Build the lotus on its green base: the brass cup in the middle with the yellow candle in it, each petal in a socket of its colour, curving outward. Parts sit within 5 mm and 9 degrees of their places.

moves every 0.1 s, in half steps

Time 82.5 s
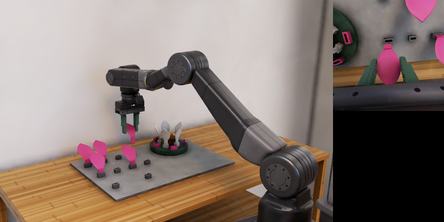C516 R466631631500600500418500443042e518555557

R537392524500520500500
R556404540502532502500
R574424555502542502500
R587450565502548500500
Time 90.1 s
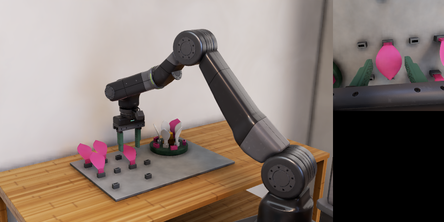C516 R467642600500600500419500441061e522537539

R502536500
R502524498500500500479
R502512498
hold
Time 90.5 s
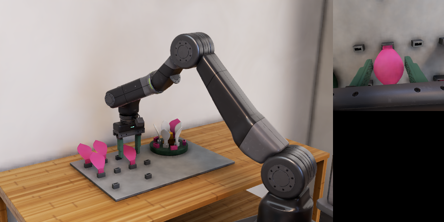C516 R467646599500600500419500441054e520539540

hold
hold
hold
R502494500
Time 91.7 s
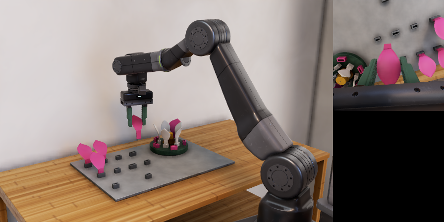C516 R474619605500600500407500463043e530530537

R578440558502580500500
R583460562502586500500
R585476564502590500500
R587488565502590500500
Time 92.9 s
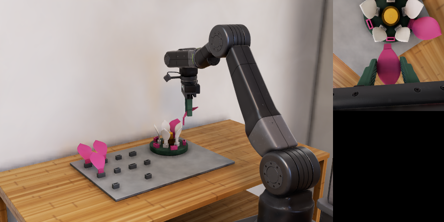C516 R525619644503600500492500600043e549534559

R517562510502518500500
R504540502502506500500
R502518498
hold
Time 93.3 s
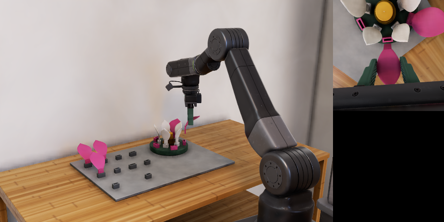C516 R527629646503600500501500600043e549537562

hold
hold
R500498498
hold
R498498498
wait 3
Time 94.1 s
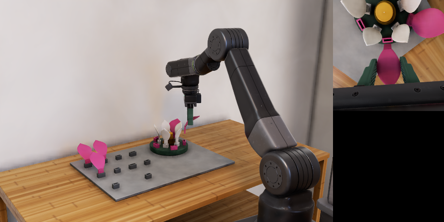C516 R527629646503600500501500600043e549537562

R498514496500500498500
R496530496
R498534498
R500530498
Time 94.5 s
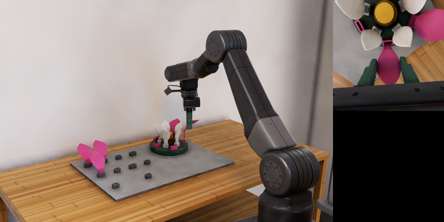C516 R526634645504600500501500600043e548539563

R502524498
R500518498
R500514498
R500518498
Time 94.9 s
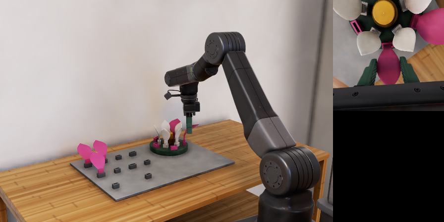C516 R526638646504600500501500600043e547540565

R500522498
R500522498
hold
hold
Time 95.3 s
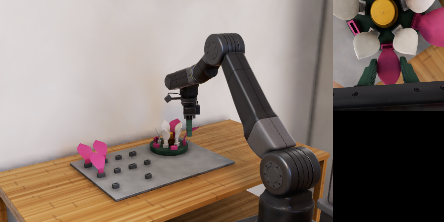C516 R527641646504600500501500600043e547542565

hold
R500508496500500500518
hold
hold
hold
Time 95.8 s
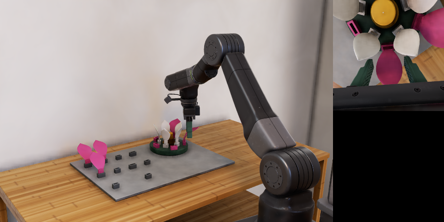C516 R526642645505600500501500600061e546542566

hold
hold
R500488498
R500476500
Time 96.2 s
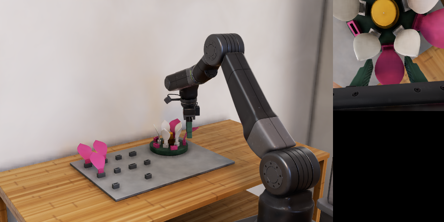C516 R526641645504600500501500600061e546541565

R498454496500496500500
R489434489500490500500
R469422475500478500500
R445426455500460500500
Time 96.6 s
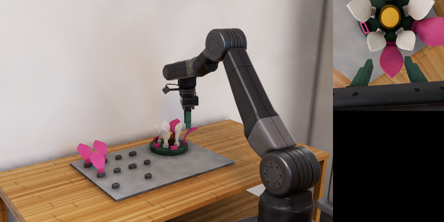C516 R523629643504600500492500600061e547537560

R426438441500446500500
R415454432500436498500
R410468429500432498500
R408478427500430500500
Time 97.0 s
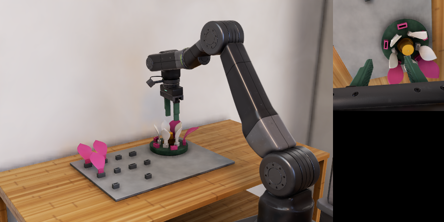C516 R505618629505600503449500586061e541530549

R406486425500430500500
R404492426500430500500
R404496426500428500500
R406498425500428500500
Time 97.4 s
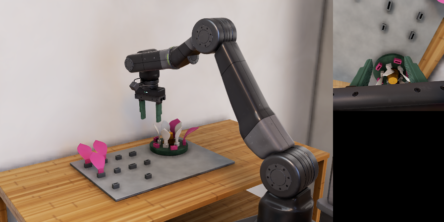C516 R484617614503600505412500548061e534529539

R406502425500430502500
R406506425500430502500
R406512427500430500500
R406518427500430500500
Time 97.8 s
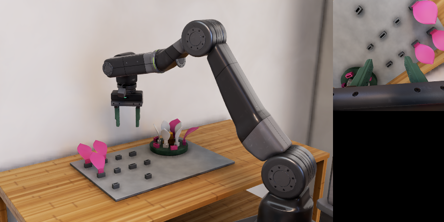C516 R463618598500600506400500497061e526530532

R408528429500432502500
R414540430500434502500
R428556441500444502500
R447570457500460502500
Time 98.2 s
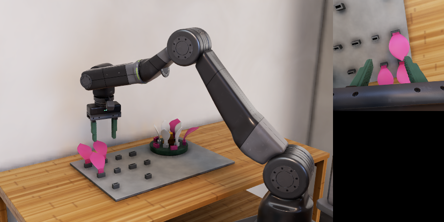C516 R446625584497600506411500454061e515536527

R469566475500476500500
R489550489500488500500
R498528496
R504510498
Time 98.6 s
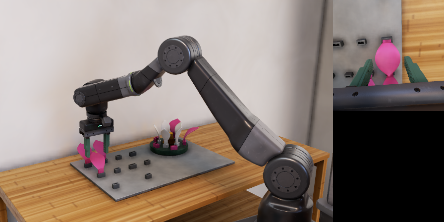C516 R440639580496600506420500441061e510541527

hold
hold
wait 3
R504496502
hold
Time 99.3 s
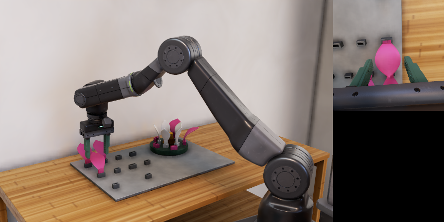C516 R440639580496600506419500441061e510541527

hold
hold
R504516500
R504534500
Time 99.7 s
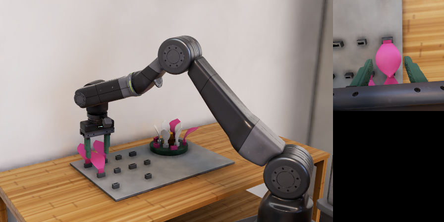C516 R440640580496600506419500441061e510541527

R504536500
R502524500500500502479
R504510498
hold
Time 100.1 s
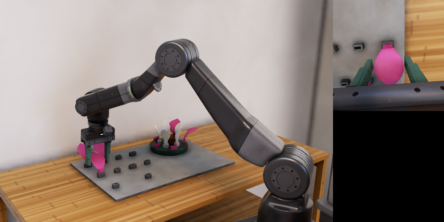C516 R441646580496600506419500441061e509543528

R502498500
hold
hold
R502496500
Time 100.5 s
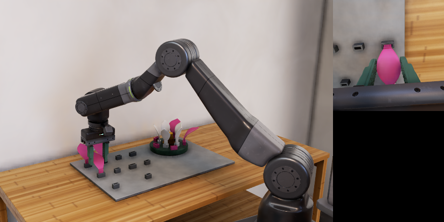C516 R441646580496600506419500441043e509543528

R502484500
R502464500
R504438504
R511416511
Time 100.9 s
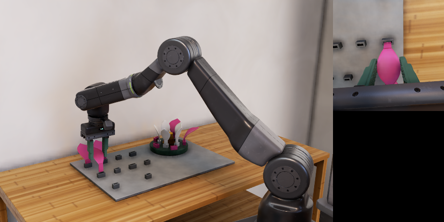C516 R441641580495600506419500441042e511540527

R524406534500496500500
R536408557502494500500
R550426577502492500500
R558444591500490500500
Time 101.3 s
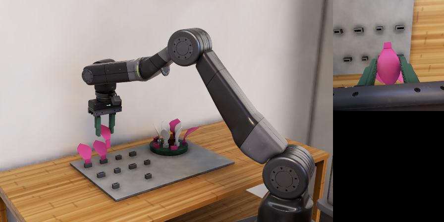C516 R448621592495600506422500438042e518535531

R561462600500488500500
R563474602502488502500
R565486602502490502500
R567492604502490502500
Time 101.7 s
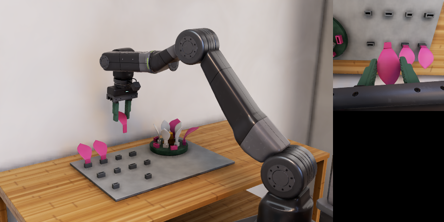C516 R459615611494600506427500432042e524537541

R565496604502488500500
R565496604502488500500
R565500604502488502500
R565500602502488502500
